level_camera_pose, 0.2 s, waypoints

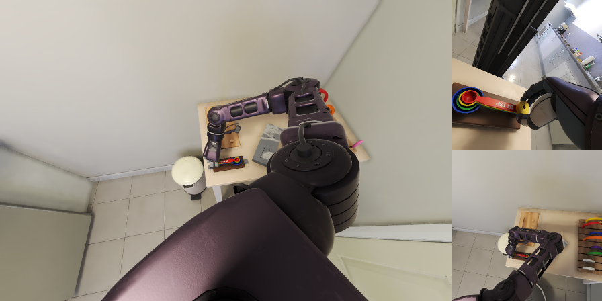R -39 584 262, -1 100 0, -24 0 -97, 19, tips 12 23 104, 20 55 105, 5 54 105, -9 34 54, -18 33 49. Base. Head -40 62. Camera 629, 0 88 47, 100 0 0
R490646316499600500476500403019t500500500i500500500m500500500r500500500l500500500 B500500500 E500500

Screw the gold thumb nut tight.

R490646315499600500460500408002t503521492i498489496m499488495r500500498l501500499
